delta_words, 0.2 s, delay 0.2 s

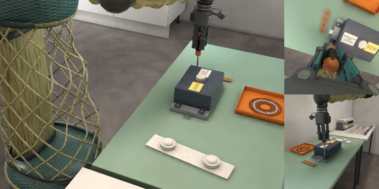R 258 692 1477, -1 100 0, -34 0 -94, 30. Camera 1701, 2 54 84, 100 -3 0

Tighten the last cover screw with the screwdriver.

R right 1 down 2 away 1 cw 39 close 9
